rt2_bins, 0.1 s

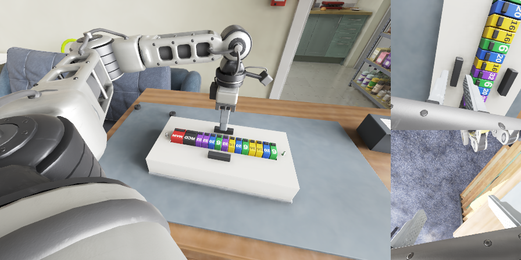R 298 -358 300, 0 0 -100, 0 100 0, 110. L 419 305 109, -1 -1 -100, -82 -57 1, 28. Base. Head 49 40. Camera 96 64 412, 51 58 -64, 75 -66 0

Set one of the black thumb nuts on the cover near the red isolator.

0 128 128 128 128 128 128 0 126 136 134 129 129 126 191 128 128 128 128 128
